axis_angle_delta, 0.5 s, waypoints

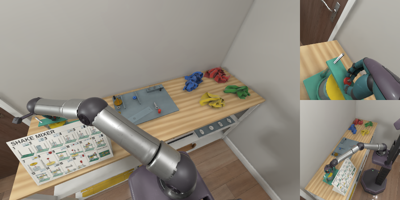R 625 531 186, 1 0 -100, 91 41 0, 17, tips 15 31 124, 23 63 125, 6 62 125, -10 43 56, -22 42 51. Base. Camera 16 128 833, 61 -25 -75, -37 -93 0

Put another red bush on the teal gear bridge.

position: 0.0 0.0 1.3; gripper: 3.0; thumb: 0.0 -0.6 0.1; index: 0.0 0.6 0.0; middle: 0.0 0.7 0.0; ring: 0.0 -0.2 0.3; little: 0.1 -0.2 0.2
